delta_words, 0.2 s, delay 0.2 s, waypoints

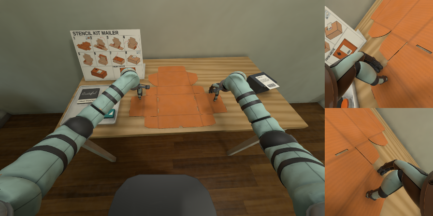R 316 539 475, 1 99 -11, -5 11 99, 61, tips 13 3 104, 18 76 105, 3 77 105. L -139 540 472, 1 98 -20, 5 -20 -98, 21, tips 13 -23 105, 18 -56 105, 4 -55 105. Base. Head 0 46. Camera 1335, 0 82 58, 100 0 0

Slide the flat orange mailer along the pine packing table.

R right 2 down 2 near 6 cw 1 close 2t500500500i500500500m500495500 L near 6 tipaway 0 close 1t500500500i500501500m500500500 B428484494
